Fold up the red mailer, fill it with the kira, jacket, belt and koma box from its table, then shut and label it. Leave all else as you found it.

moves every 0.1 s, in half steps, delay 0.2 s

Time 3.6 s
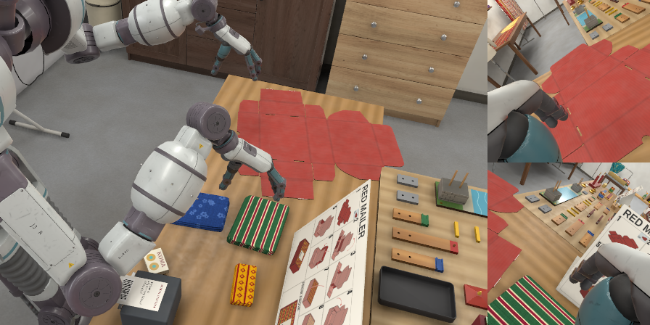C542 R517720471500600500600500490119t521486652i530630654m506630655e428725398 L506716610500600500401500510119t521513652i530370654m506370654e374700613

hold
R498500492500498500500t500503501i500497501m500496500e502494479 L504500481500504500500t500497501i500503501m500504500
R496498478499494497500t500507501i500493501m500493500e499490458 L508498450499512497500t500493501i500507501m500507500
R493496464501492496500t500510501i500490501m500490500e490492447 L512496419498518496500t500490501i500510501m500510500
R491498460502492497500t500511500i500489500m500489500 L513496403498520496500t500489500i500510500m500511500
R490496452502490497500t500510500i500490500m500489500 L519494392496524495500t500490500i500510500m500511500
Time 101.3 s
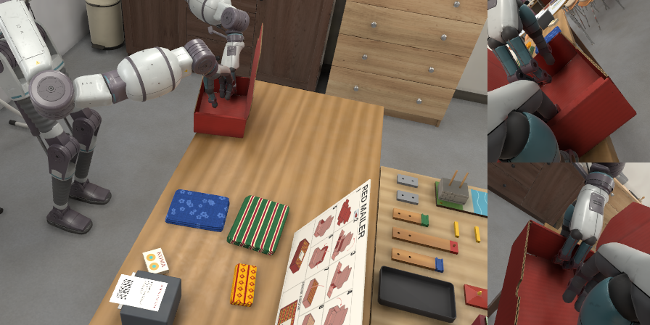C542 R493738602515599496547496588040t521527653i530589654m506587654e378693526 L504752643513599495508504600004t522447651i529424653m506423653e431692755

R473460550490452483500t500504500i500496500m500495500 L499510497504500505500m501510496
R481470574492462487500t500504500i500496500m500495500 L499510497503498507500
R492486596494476491500t500504500i500496500m500495500 L499512497503498507500
R502502613498488496500t500504500i500496500m500495500 L499514497503500507500
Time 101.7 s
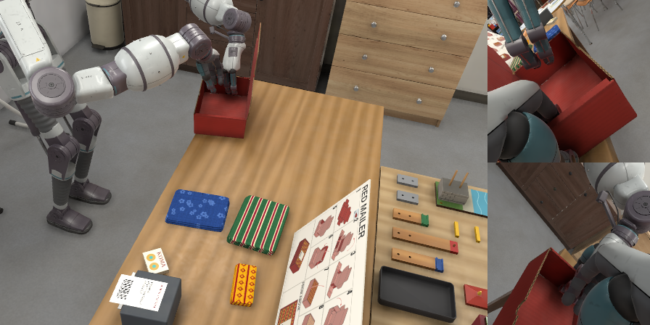C542 R488728611531595496515500599031t521531653i530584654m506580654e380689523 L505752643510599497508502600004t522448651i529424653m506424652e432692753

R508508612t500504500i500496500m500495500e551514559 L499514497504500505500
R509510593t500504500i500496500m500495500 L501516496504500505500
R507506568t500505500i500496500m500495500 L501516496504500505500
R503506534t500505500i500496500m500495500
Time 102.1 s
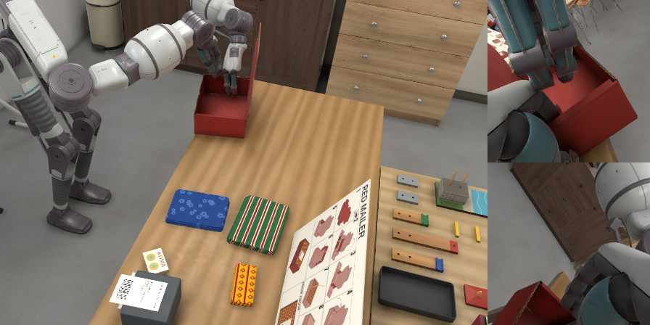C542 R488728633534594496507501600021t521535653i530579654m506574655e389691533 L505752642507600499507501600004t522448651i529424653m506424652e433692752

R502504511t500505500i500496500m500495500
Rt500505500i500496500m500495500
Rt500505500i500496500m500495500
Rt500505500i500495500 Lt501478491i500514495
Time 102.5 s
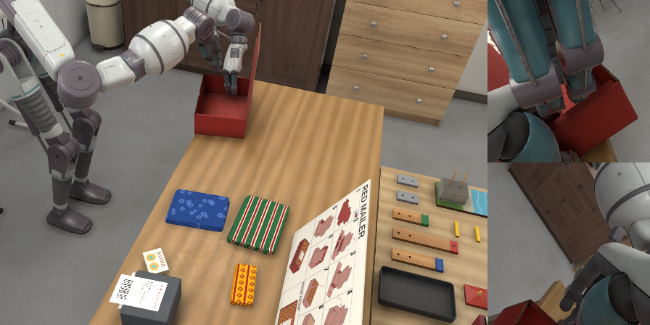C542 R489728640534594497507501600009t522541653i530574654m506568655e393692539 L505752642506600499507500600004t522449651i529425653m506425652e434692751

Rt500505500i500495500
R501504498t500505500i500495500
Rt500505500i500495500
Rt500504499i500497499m500499499
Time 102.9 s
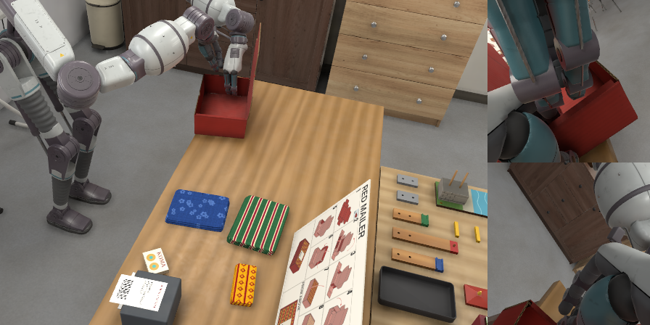C542 R489728640534594497507501600000t522547653i530569655m506564655e393692539 L505752642506600499507500600004t522448651i529425653m506425652e434692751

R501502498t501515494i500490496m500495497
Rt503526488i499483492m500492495
Rt502522491i499485494m500494497 Lm500510496
R504506498t501512495i500491496m500498499
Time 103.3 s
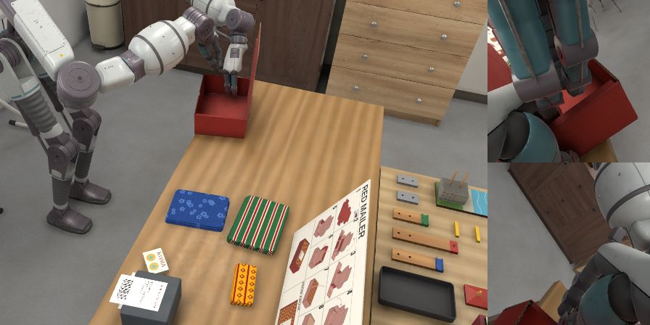C542 R488728640534594497507501600000t522552652i530565654m506562653e393692538 L505752642506600499507500600004t522449651i529425653m506425652e434692751

R507512493t501504499i501496499m501501501
R510518490500498500500t500498500i501500500m500502501
R509522487t500498500m500502501
R508522488502498501500
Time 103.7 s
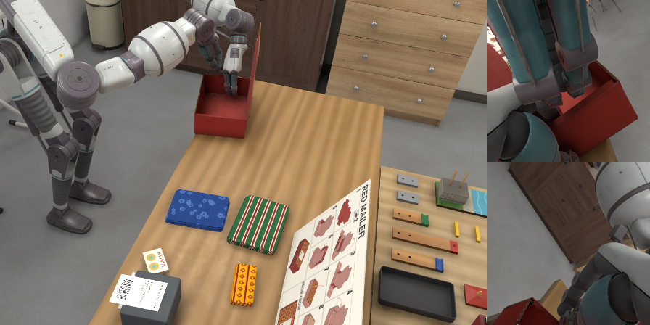C542 R489730639534594497507501600000t521553652i531566654m506562653e392693538 L505752642506600499507500600004t522449651i529425653m506425652e434692750

R508522491
R506518495t501504499i499497499m500499500
R504520498t502516494i499490496m501495498
R502526497t502513496i499492497m501496498
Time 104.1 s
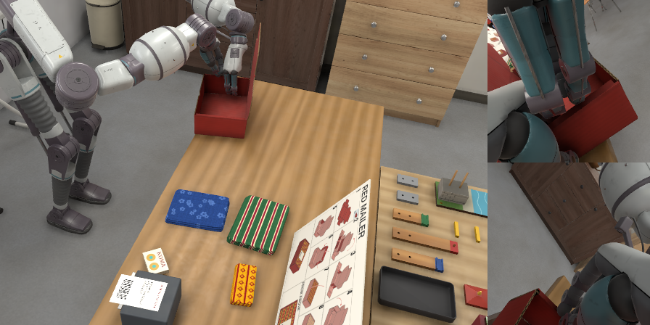C542 R490733637534594498506500600000t521550652i531566654m506563654e391693538 L505752642506600499507500600004t522449651i529425653m506425652e434692750

R503530495t501504499i500498500m500499500
R505534493t500499500i500502501m500502501
R505540493t500499500 Lt501479492m500511495
R505542493m500501500
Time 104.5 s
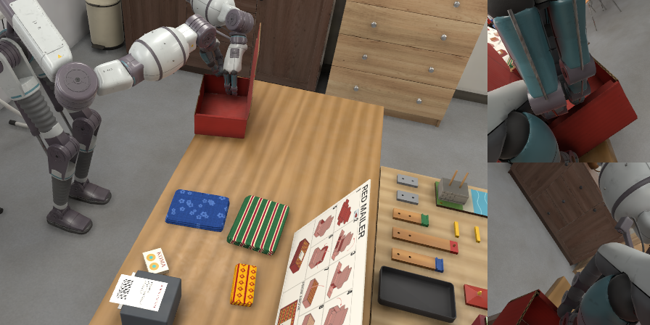C542 R490733638534594499506499600000t520551652i530563654m506562654e391694539 L505752642506600500507500600004t521448651i529425653m506425652e434692750

Ri501504501
hold
hold
R500522493
R495502494
